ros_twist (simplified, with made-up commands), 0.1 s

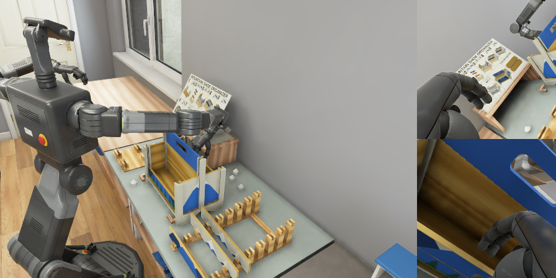R 433 -386 957, -1 -1 -100, -92 39 1, 32, tips 15 23 124, 24 70 125, 6 70 125, -9 40 63, -21 38 59. L 336 355 1183, 25 -43 -87, -43 76 -50, 60, tips 15 -9 124, 24 -84 125, 6 -84 125, -10 -40 66, -21 -39 60. Base. Camera -533 -1043 1719, 73 47 -49, 56 -83 4

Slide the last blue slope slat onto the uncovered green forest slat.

right_twist: {linear: {x: -0.005, y: 0.000, z: 0.234}, angular: {x: 0.00, y: 0.00, z: 0.00}}
right_gripper: {position: 0.036}
right_thumb: {thumb_x: 0.000, thumb_y: 0.000, thumb_z: 0.000}
right_index: {index_x: 0.000, index_y: 0.000, index_z: 0.000}
right_middle: {middle_x: 0.000, middle_y: 0.000, middle_z: 0.000}
right_ring: {ring_x: 0.000, ring_y: 0.000, ring_z: 0.000}
right_little: {little_x: 0.000, little_y: 0.000, little_z: 0.000}
left_twist: {linear: {x: 0.000, y: 0.000, z: 0.000}, angular: {x: 0.00, y: 0.00, z: 0.00}}
left_gripper: {position: 0.059}
left_thumb: {thumb_x: 0.000, thumb_y: 0.000, thumb_z: 0.000}
left_index: {index_x: 0.000, index_y: 0.000, index_z: 0.000}
left_middle: {middle_x: 0.000, middle_y: 0.000, middle_z: 0.000}
left_ring: {ring_x: 0.000, ring_y: 0.000, ring_z: 0.000}
left_little: {little_x: 0.000, little_y: 0.000, little_z: 0.000}
cmd_vel: {linear: {x: 0.000, y: 0.000}, angular: {z: 0.00}}
